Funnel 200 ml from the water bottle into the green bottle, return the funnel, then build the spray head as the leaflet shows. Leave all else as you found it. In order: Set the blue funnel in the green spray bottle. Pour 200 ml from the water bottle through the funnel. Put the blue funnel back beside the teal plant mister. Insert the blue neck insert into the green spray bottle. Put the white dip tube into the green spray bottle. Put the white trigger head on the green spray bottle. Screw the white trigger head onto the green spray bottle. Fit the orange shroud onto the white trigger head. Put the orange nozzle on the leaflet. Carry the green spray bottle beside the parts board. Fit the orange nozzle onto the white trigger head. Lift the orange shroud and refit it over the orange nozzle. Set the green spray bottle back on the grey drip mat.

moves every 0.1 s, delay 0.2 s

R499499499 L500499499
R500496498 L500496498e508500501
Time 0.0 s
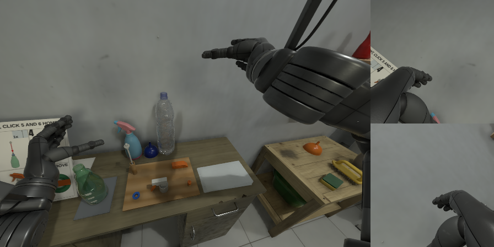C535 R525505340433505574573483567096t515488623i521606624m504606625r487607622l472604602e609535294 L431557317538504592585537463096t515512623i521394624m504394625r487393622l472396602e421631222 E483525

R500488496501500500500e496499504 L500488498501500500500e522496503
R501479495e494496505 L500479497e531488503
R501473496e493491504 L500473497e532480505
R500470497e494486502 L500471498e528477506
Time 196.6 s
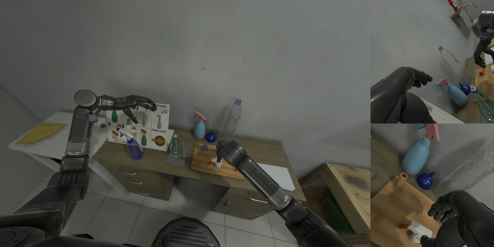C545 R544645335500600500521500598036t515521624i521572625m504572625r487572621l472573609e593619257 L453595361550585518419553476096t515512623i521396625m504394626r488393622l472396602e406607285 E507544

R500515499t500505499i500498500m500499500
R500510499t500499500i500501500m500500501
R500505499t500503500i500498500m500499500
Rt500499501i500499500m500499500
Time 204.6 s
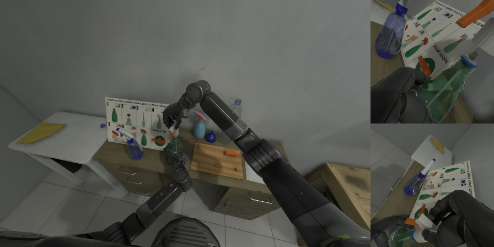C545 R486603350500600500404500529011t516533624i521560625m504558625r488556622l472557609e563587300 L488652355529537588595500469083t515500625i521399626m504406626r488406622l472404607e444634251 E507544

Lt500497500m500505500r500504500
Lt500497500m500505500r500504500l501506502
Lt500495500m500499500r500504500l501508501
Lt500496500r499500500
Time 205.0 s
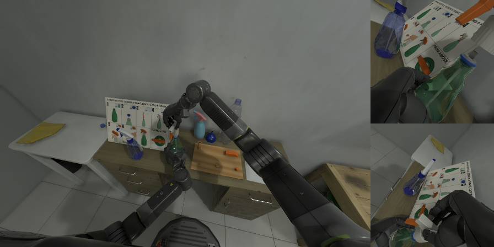C545 R486603350500600500404500529011t516533624i521560625m504558625r488556622l472557609e563587300 L488652355529537588595500469077t515497625i521398626m504411625r488410622l472409608e444634251 E507544

Lt500501500l500504500
Lt500490500i500504501m500505500l499493499
Lt501478498i500510502m500509499r500502500
Lt502469496i500514503m500510499r501504500
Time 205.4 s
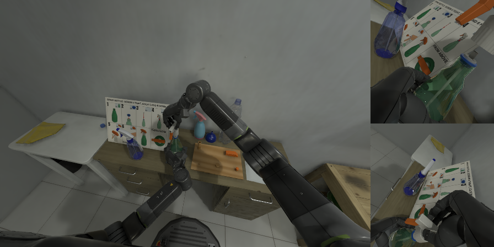C545 R486603350500600500404500529011t516533624i521560625m504558625r488556622l472557609e563587300 L488652355529537588595500469076t515495625i521398626m504410625r487410622l473415609e443634251 E507544

Lt502470496i500512502m500511499l501500500
Lt502471495i500512501m500511499
Lm500512499r500504500l500502501
Lt501471495i500511501m500513499
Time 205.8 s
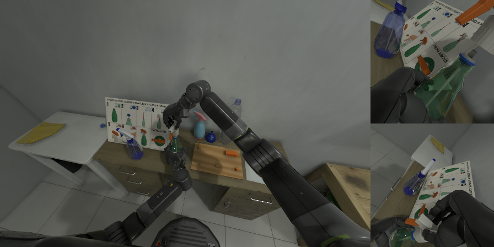C545 R486603350500600500404500529011t516533624i521560625m504558625r488556622l472557609e563587300 L488652355529537588595500469066t516490625i521407628m504411625r488410622l473409608e443634251 E507544

Lt501471494i500510500m500514498l500503501
L500501499
L500503499
L500504499t500470494i500510500m500516498l500501500
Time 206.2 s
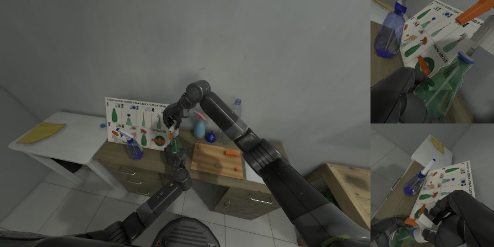C545 R486603350500600500404500529011t516533624i521560625m504558625r488556622l472557609e563587300 L488652355529537588595500469063t517488624i521410627m504411625r487410622l473412610e443634251 E507544

L500505499
L500504499
Lt500469494i499510500r500504500l500501500
hold
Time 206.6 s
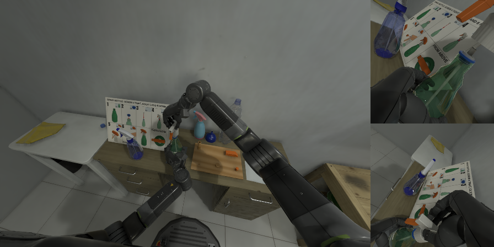C545 R486603351500600500404500529011t516533624i521560625m504558625r488556622l472557609e563587300 L488653356529537588595501469062t518488624i522411627m504411625r488409622l473413610e444634251 E507544

hold
R499500500
R498502500 L500505499
R497504501
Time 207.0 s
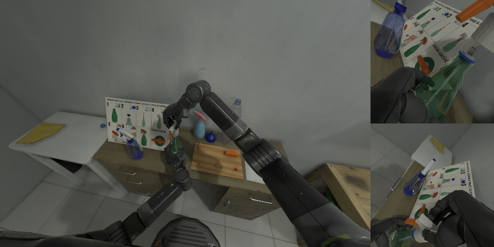C545 R486603351500600500404500529011t516533624i521560625m504558625r488556622l472557609e563587300 L488653355529537588595501469062t518488624i521411627m504411625r488409622l473414610e444634251 E507544

R498505501500500499500
R498505500
R499505500
R499505500
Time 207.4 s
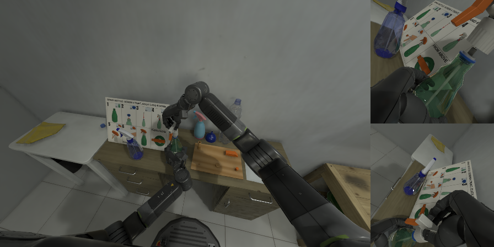C545 R485605351501600500404501529011t516533624i521560625m504558625r488556622l472557609e562588300 L489653356529537588595501469062t518488624i522411626m505411625r488409622l473413609e444634251 E507544

R500506500
R500506499
R500505500
R500505500
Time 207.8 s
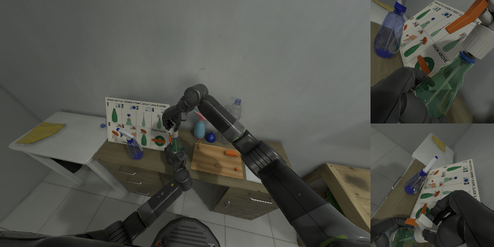C545 R485608351501600500404501529011t516533624i521560625m504558625r488556622l472557609e562589299 L489653356529537588595501469062t518488624i522411626m505411625r488409622l473413609e444634251 E507544

R500505500
R500505500
R500505500
R500506500
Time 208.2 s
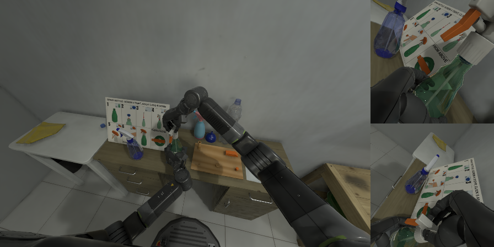C545 R485610351501600500404501529011t516533624i521560625m504558625r488556622l472557609e562590299 L489653356529537588595501469062t518488624i522411626m505411625r488409622l473413609e444634251 E507544

R501504500
hold
R500499500
hold
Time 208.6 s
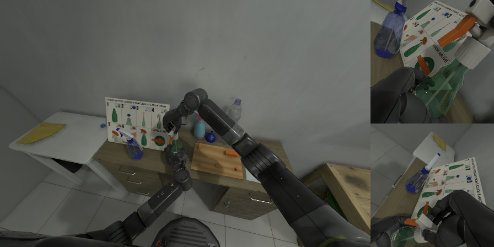C544 R485612351501600500404501529011t516533624i521560625m504558625r488556622l472557609e562591299 L489653356529537588595501469062t518488624i522411626m505411625r488409622l473413609e444634251 E507544

hold
hold
Rt501511497i500495498m499497499r500498499
hold
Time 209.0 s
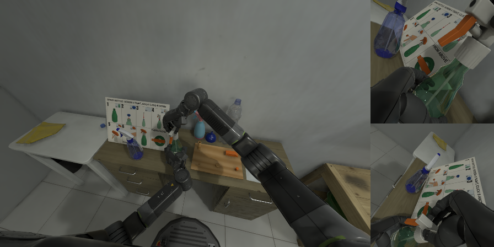C545 R485612351501600500404501529011t516533624i521560625m504558625r488556622l472557609e562591299 L489653356529537588595501469062t518488624i522411626m505411625r488409622l473413609e444634251 E507544

R500500500500502500500
R499500500501508500500
R499500501501514500500
R498500501500521501500
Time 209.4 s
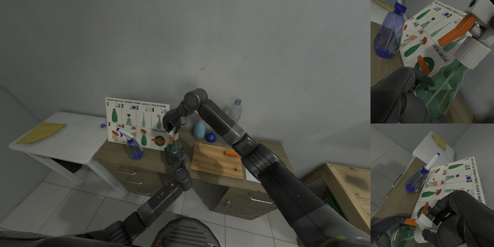C545 R485612351501600500405501531012t516533624i521560625m503558625r488556622l472557609e562591299 L489653356529537588595501469062t518488624i522411626m505411625r488409622l473413609e444634251 E507544

R498500502500526501500
R497500502500530500500
R497500503500531500500
R497499503500531500500
